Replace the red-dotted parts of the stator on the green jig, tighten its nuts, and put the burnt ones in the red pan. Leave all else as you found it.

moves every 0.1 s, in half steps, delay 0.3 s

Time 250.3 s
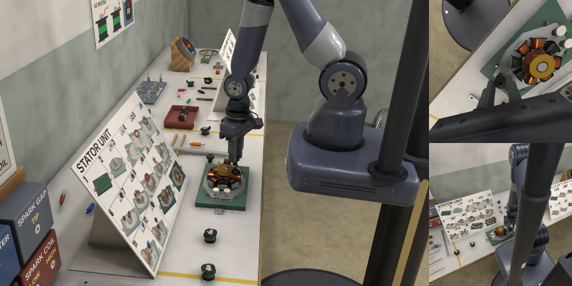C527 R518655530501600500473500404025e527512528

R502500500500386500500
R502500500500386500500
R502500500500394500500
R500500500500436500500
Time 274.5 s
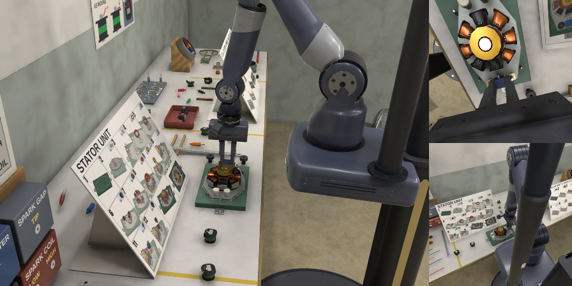C527 R512658531500600500401500512022e523515528

hold
R502478500500494500500
R503458503502480500500
R512446511502450500500
R521450524500420500515
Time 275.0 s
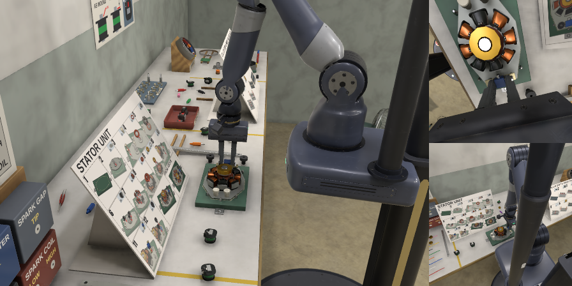C527 R512657531500600500400500510022e524514528

R533466539500404500500
R543484552500400500500
R544504554500400500500
R541520551502400500500
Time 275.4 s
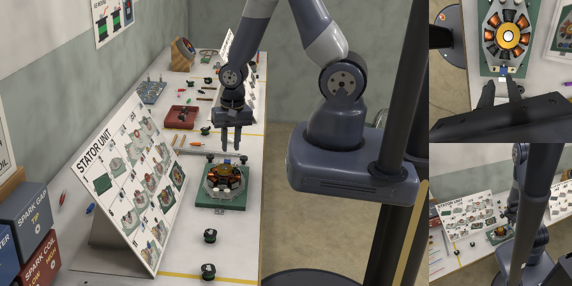C527 R517647536500600500409500458034e536506529

R533538539502400499500
R521548524502408499500
R509548513502426500500
R505538505500448500500
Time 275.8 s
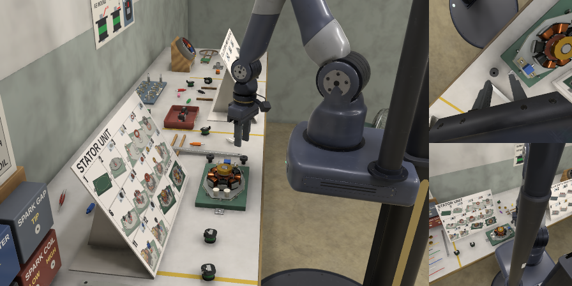C527 R525651546500600500463500407037e537508539

R504522501500472500500
hold
hold
R500498500
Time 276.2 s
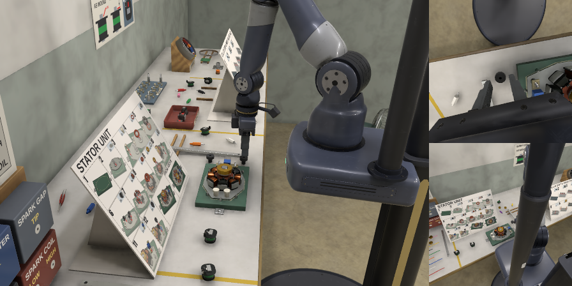C527 R526659548500600500503500400037e530515545

hold
hold
R500512502
R500524502
R500526502
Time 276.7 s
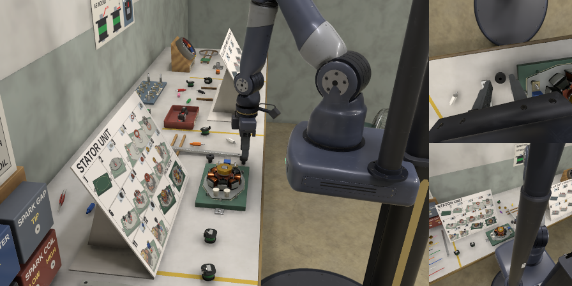C527 R526659548499600500503500400037e530515545

R502520500
R502512500
hold
hold
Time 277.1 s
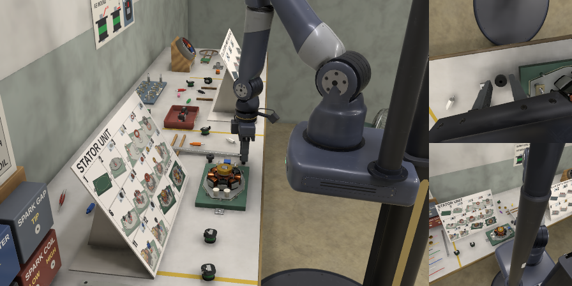C527 R526664548499600500503500400037e526520548

R500498500500500498482
hold
hold
hold
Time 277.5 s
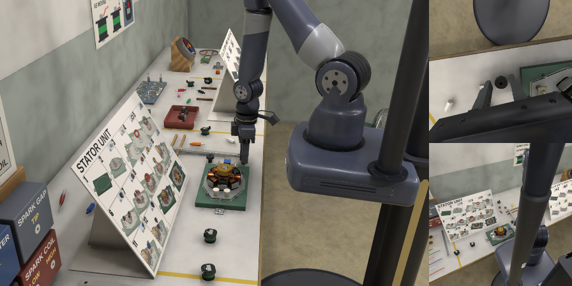C527 R526664548500600500503500400028e526521548

hold
hold
R502480499500480502500
R502460499500458502500
R500446498500432500500
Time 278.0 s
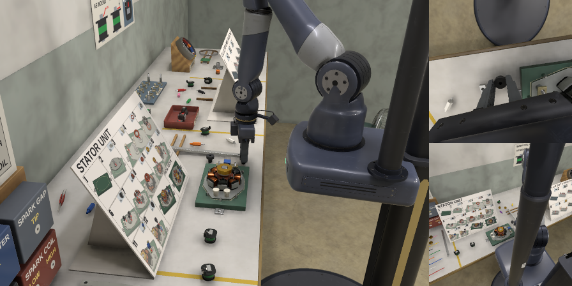C527 R526664548500600500503500400025e526521548

R499440498500410498500
R498440493500400500500
R497446487500396500500
R493456480500398500500
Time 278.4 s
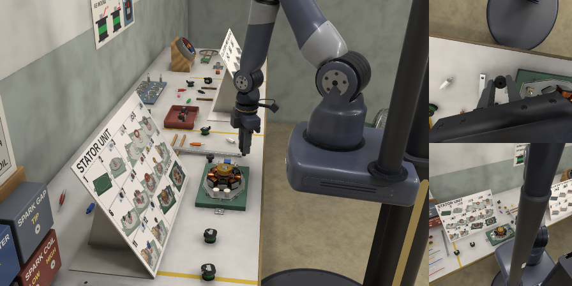C527 R526654548500600500550500414025e535511542

R488464472500396500500
R484478459500396500500
R480490450500396500500
R478504449500396500500
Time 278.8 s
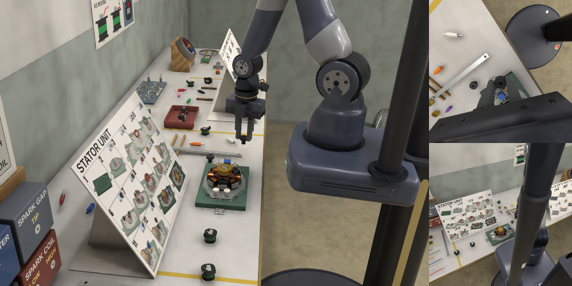C527 R524643543500600500597500475025e543503533

R482514456498398500500
R485526467498402500500
R491536479500410502500
R496538491500436502500
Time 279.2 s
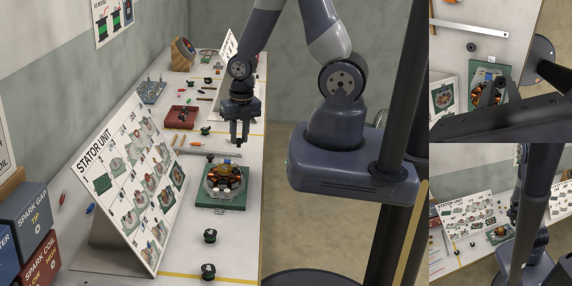C527 R520644533501600500586499551025e540503526

R500532498500464502500
R500516500500486500500
hold
hold
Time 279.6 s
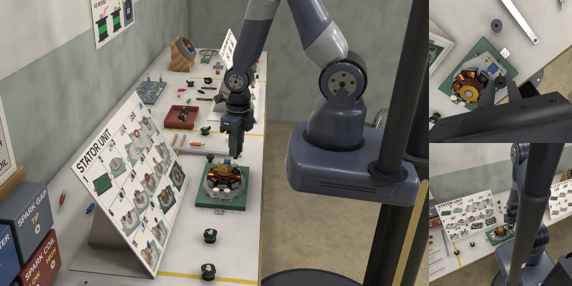C527 R518651530500600500552500586025e530509527

R502500500
hold
hold
hold
R500504500
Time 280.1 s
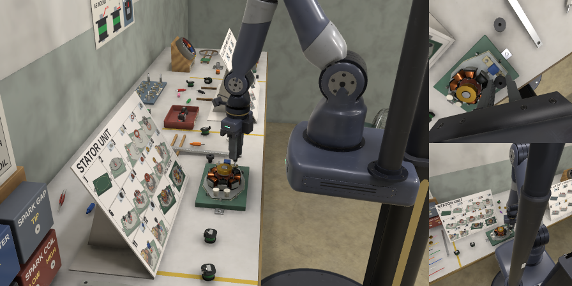C527 R518652530500600500550500586025e530509527

R500508500
R500510500
R502510500
R502512500
R502510500500500502500
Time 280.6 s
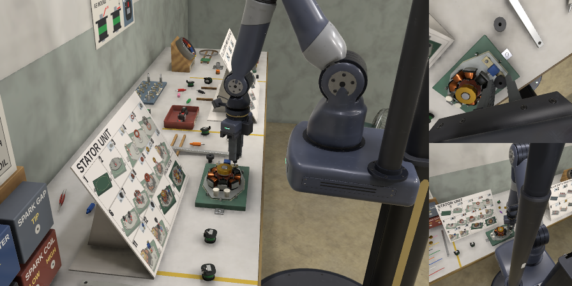C527 R518654530500600500550500586025e528511527

R502498500500500500500
hold
hold
hold
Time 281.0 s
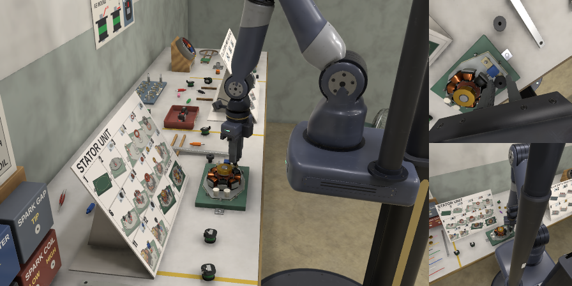C527 R518655530500600500550500586025e527512528

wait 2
R500500500500550500506
R500500500500598500500
R500500500500616500500
R500500500500618500500
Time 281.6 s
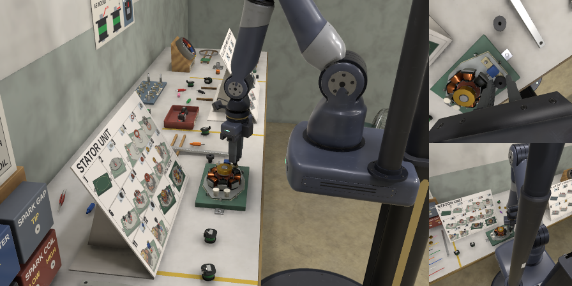C527 R518655530500600500554500584025e527512528

R500500500500618500500
R500500500500616502500
R500500500500618502500
R500500500500620500500
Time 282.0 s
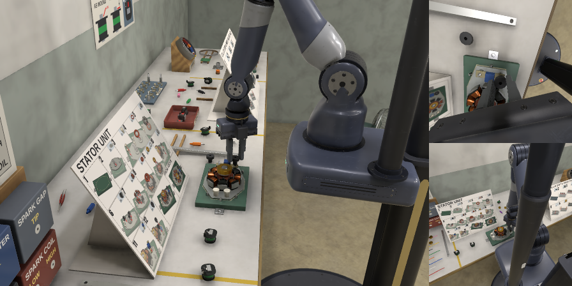C527 R518655530500600500599500512025e527512528

R500500500500620500500
R502498500500618502500
R502498500500618502500
R502500500498616500500
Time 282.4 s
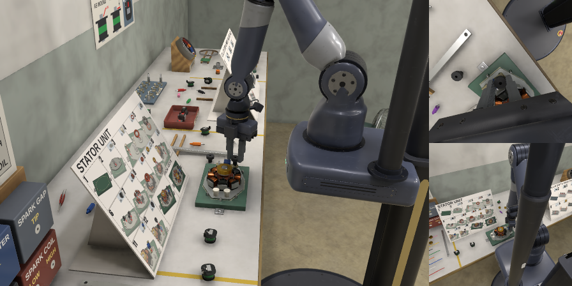C527 R518655530500600500572500430025e527512527

R502500499498616500500
R500500498500620500500
R500498498498618500500
R500498498498620501500
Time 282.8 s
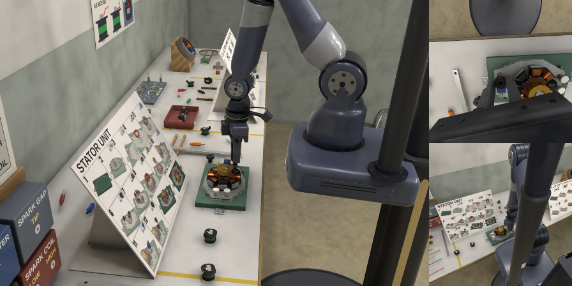C527 R518655530500600500480500402025e527512528

R500498498500618500500
R500500498500618500500
R500500498500620502500
R500500498500620502500
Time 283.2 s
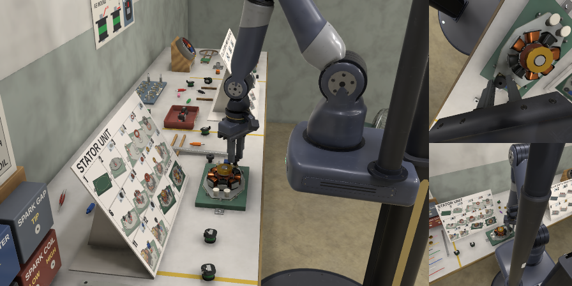C527 R518655530500600500417500445025e526512528

R500500498498618501500
R500498498498620501500
R500498498500620500500
R500500498500616500500
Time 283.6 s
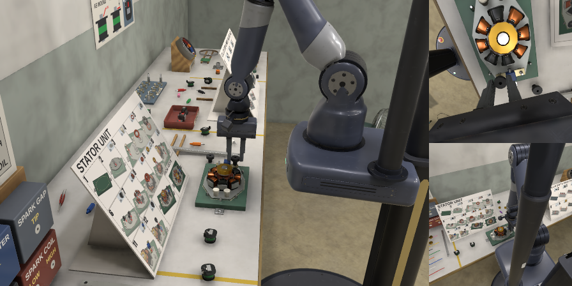C527 R518655530500600500405500530025e526512528

R500500498500618500500
R500500500500602502515
R500500500500518502506
R500498500500430500500
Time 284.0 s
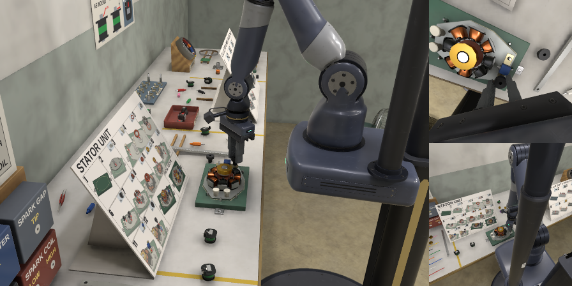C527 R518655530500600500476500597025e526512528

R502498499500390500500
R502500500500384500500
R502500500500382500500
R500500500500382500500
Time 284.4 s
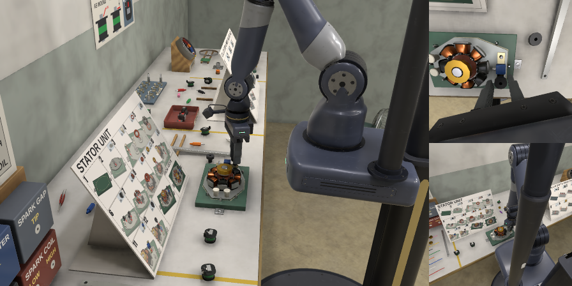C527 R518655530500600500449500586031e527512528

R500500500500384500500
R502498500500384500500
R502498500500384500500
R502500500500384500500
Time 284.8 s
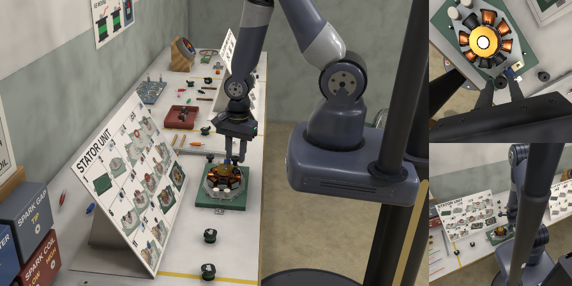C527 R518655530500600500403500525031e526512528

R500500500500382500500
R500500500500382500500
R502500500500380500500
R502500500500382500500
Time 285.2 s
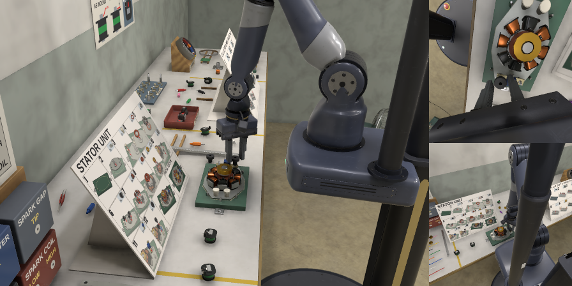C527 R518655530500600500419500441031e526512528

R502498500500384500500
R500498500500382502500
R500500500500382502500
R501500502502384500500
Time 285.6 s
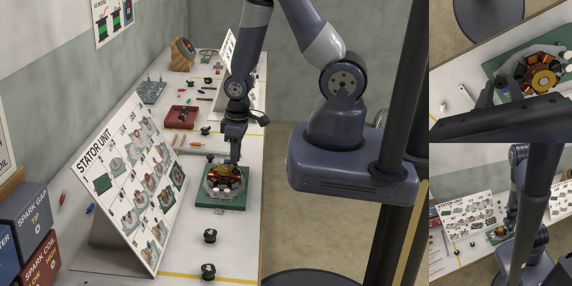C527 R518655530500600500496500400031e526512528

R501500502502382500500
R502498500500380500500
R502498500500384500500
R500500500502384500500
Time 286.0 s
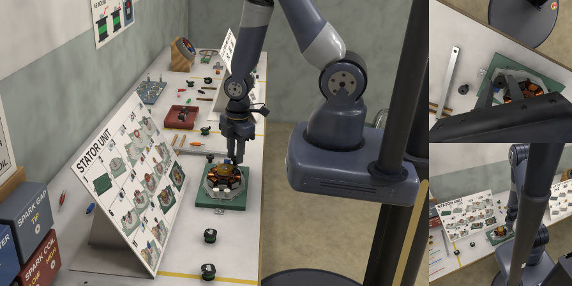C527 R518655530500600500576500435031e526512528

R500500500502382500500
R502500500500380500500
R502498500500382500500
R502498500500388500500
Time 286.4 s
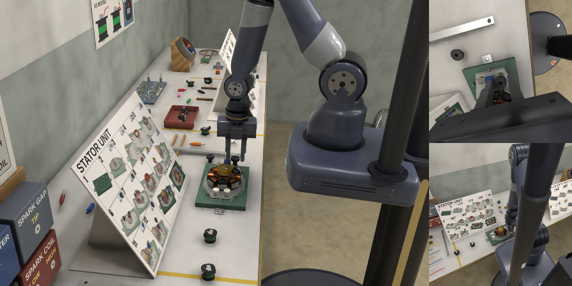C527 R518655530500600500596500528031e526512527

R502500500500432500500
hold
hold
hold
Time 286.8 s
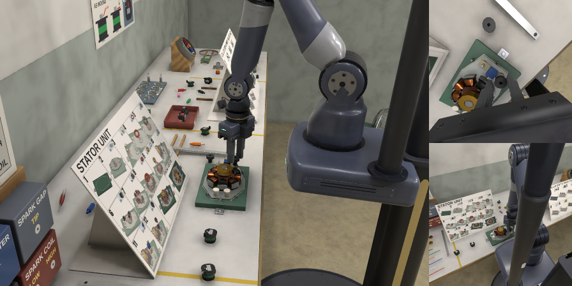C527 R518655530500600500554500584031e526512528

R500498500500550500490
R500498500500600500500
R500500500500616500500
R500500498500618500500
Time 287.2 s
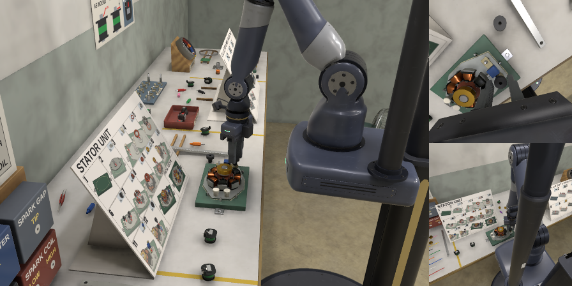C527 R518655530500600500555500584030e526512528

R500500498500616500500
R500500498498616501500
R500500500498618501500
R502500500500620500500
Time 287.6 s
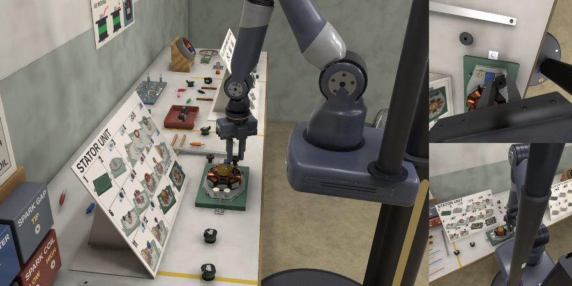C527 R518655530500600500600500501024e526512527

R502500500500620500500
R502500499500618500500
R502500499500616500500
R502500499498618500500
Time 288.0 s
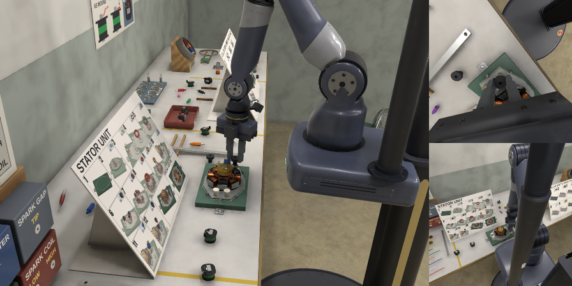C527 R518655530500600500571500430024e526512528

R502500499498618500500
R502500499498620500500
R502500499498620500500
R502500499498620500500
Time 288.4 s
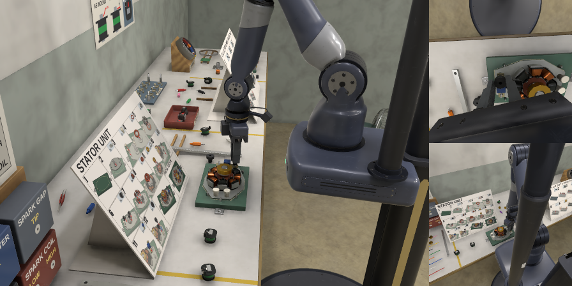C527 R518655530500600500480500402024e526512528

R500500498500618500500
R500500498500620500500
R500500498498618501500
R500500498498616501500
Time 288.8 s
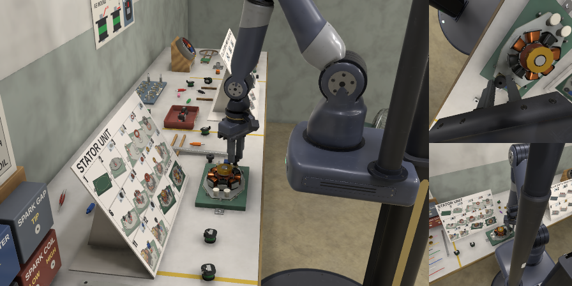C527 R518655530500600500416500445024e526512528

R500500498500620500500
R500500498500618500500
R500500498500620502500
R500500498500618502500
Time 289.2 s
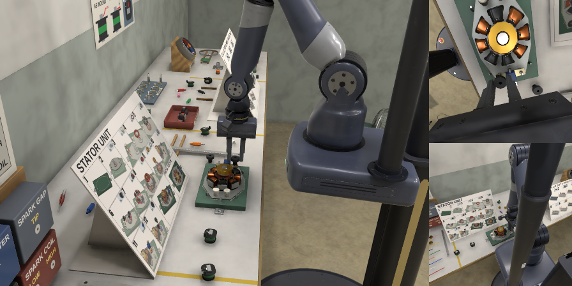C527 R518655530500600500405500530024e526512528

R500500498498620500500
R500500498498600500515
R500500498500520500506
R500500500500432500500
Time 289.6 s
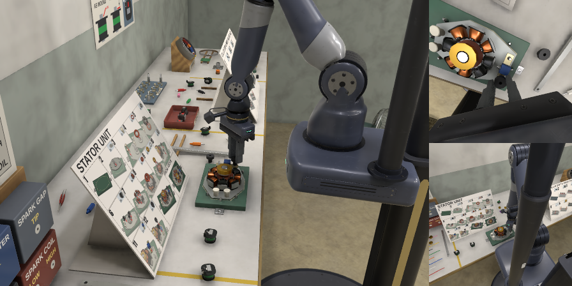C527 R518655530500600500475500597024e526512528

R500498500500390500500
R500498500500382500500
R502500500500382500500
R502500500500380500500
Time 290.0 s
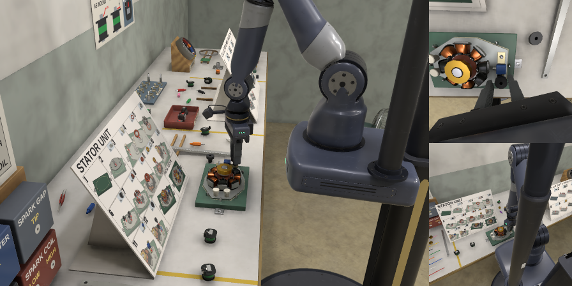C527 R518655530500600500460500592030e526512528

R502500500500380500500
R500498500500382500500
R500500500500380500500
R500500500500380500500
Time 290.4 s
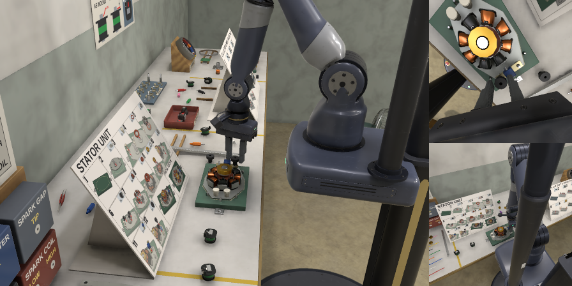C527 R518655530500600500401500516030e526512527

R502500500500382500500
R502498500500382500500
R502498500500380500500
R502500500500384500500
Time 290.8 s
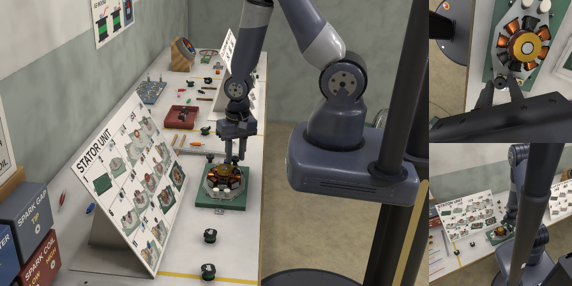C527 R518655530500600500419500441030e526512527

R501500502500384500500
R501500502500382500500
R500498500500382500500
R500500500500382500500
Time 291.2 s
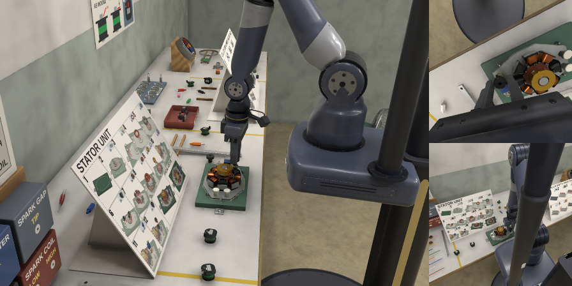C527 R518655530500600500507500400030e526512528

R500500500500384500500
R502500500502384500500
R502498500502384500500
R502498500500382500500
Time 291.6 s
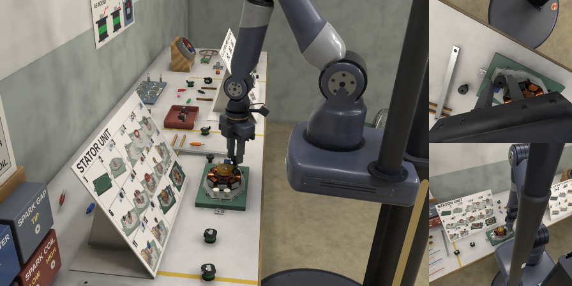C527 R518655530500600500583500444030e526512528

R500500500500382500500
R500500500500382500500
R502500500500382500500
R502498500500392502500
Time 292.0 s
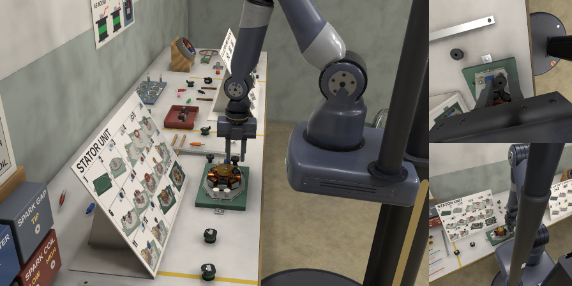C527 R518655530500600500596500529030e526512528

R502498500500432502500
R502500500500476500500
hold
hold
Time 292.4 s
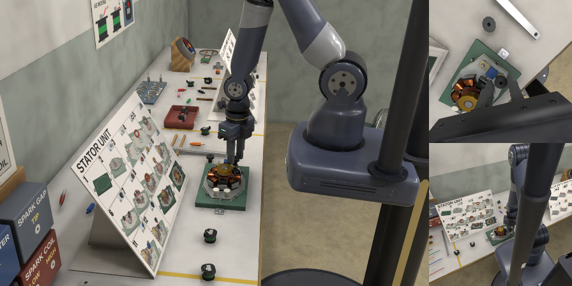C527 R518655530500600500554500584030e526512528

R500498500500550500490
R500498502500600500500
R500500502500618500500
R500500500500620500500
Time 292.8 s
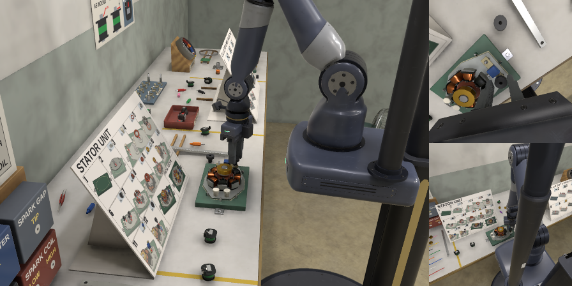C527 R518655530500600500554500584030e526512528

R500500500500618500500
R502500500500620500500
R502500500500618500500
R502500500500620500500
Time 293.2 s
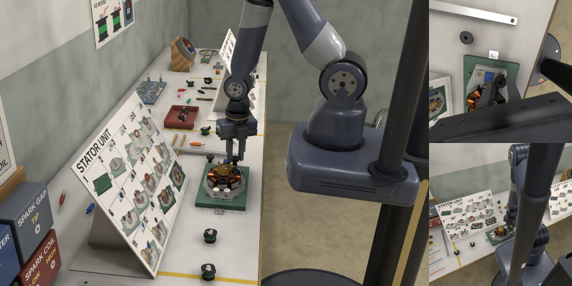C527 R518655530500600500600500501025e526512528

R504500501500618500500
R504500499500616500500
R504500499500618500500
R504500499498618500500
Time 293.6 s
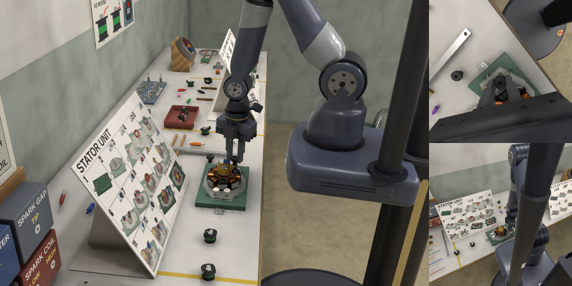C527 R518655530500600500572500430025e526512528

R504500499498620500500
R504500499498616500500
R503500497498620500500
R503500497498620500500
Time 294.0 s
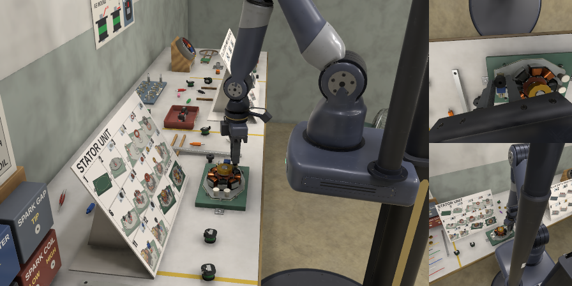C527 R518655530500600500491500400025e526512528

R502500499500618500500
R503500497500618500500
R501500496498618500500
R501500496498616500500
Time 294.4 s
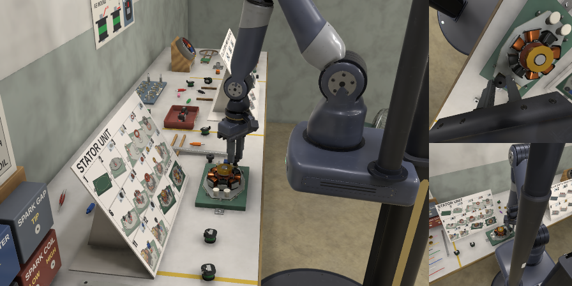C527 R518655530500600500411500455025e526512528

R501500496498618500500
R501500496500618502500
R499500498500618502500
R499500498500616500500
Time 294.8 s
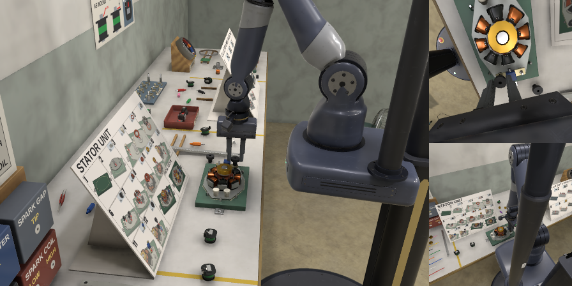C527 R518655530500600500405500531025e526512528

R499500498498616500500
R499500498500600502515
R499498498500520502506
R498498500500432500500
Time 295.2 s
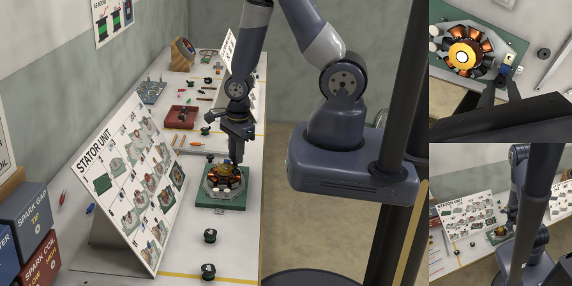C527 R519655530501600500475500597025e526512528

R500500500500392500500
R502500500500382500500
R502500500500382500500
R500498500500380500500
